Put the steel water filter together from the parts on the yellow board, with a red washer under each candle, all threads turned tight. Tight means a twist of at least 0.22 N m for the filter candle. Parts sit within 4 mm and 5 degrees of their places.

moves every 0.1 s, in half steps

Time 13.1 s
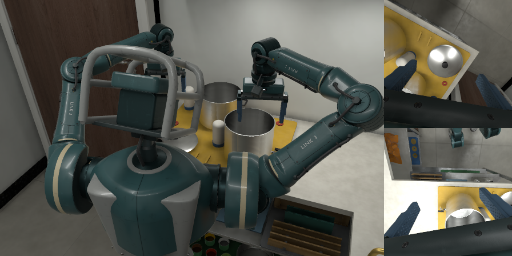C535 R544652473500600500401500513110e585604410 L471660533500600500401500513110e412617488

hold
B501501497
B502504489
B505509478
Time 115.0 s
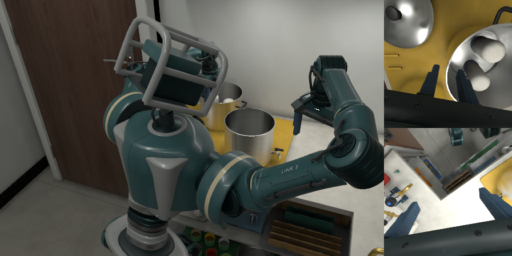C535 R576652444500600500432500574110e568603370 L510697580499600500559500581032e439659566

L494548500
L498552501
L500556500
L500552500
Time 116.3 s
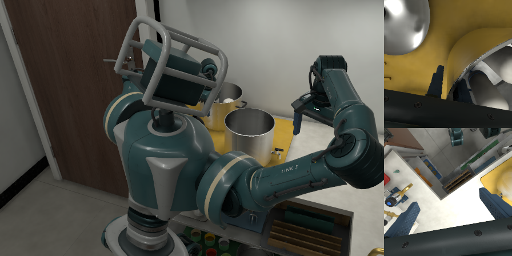C535 R576652444500600500432500574110e568603370 L509714580499600500558500581012e437665565

hold
hold
hold
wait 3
L500480500500500500500
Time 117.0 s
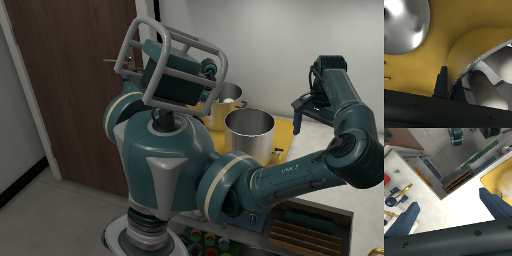C535 R576652444500600500432500574110e568603370 L509714580499600501558500581004e437665565

L500460500501500497500
L503446501505500496500
L505444502510500492500
L505454502
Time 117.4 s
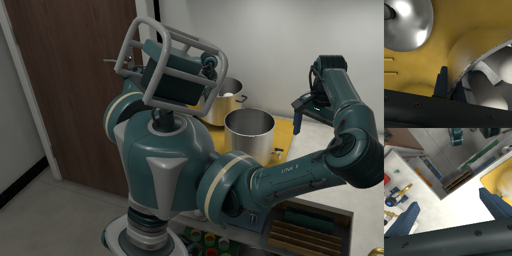C535 R577652444500600500432500574110e568603370 L509705580499600500558501581004e437663565

hold
L501490502
hold
L501490502509500494500
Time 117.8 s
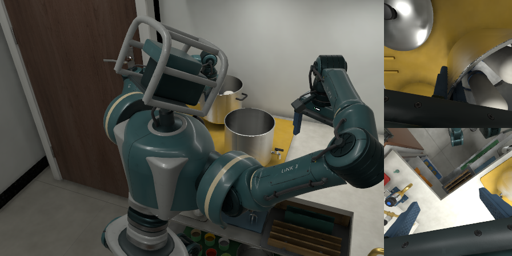C535 R577652445500600500432500574110e568603370 L509704580499600500558501581004e437662565

L503472501
L503448501509500494500
L503424501
L502406499e510462503
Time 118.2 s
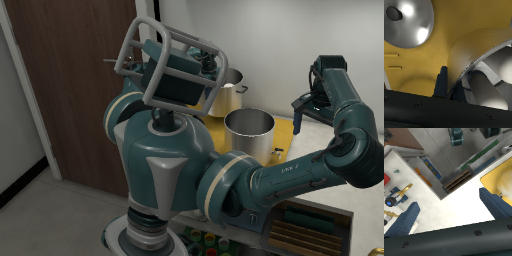C535 R577652445500600500432500574110e568603370 L509693580500600501558499581004e438659565

Re502498499 L502396499e509444501
L505392496507502495500e510428498
L514396480507506495500e515422494
L525406460508516493500e515422490
